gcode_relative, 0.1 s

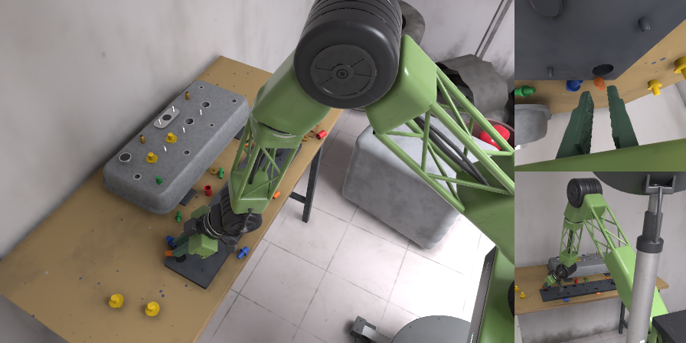R 871 257 42, 60 38 -71, -54 84 -1, 20. Camera 459 569 933, 31 -55 -77, -87 -49 0

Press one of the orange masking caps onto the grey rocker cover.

G91 G1 X4.6 Y2.7 Z-4.8
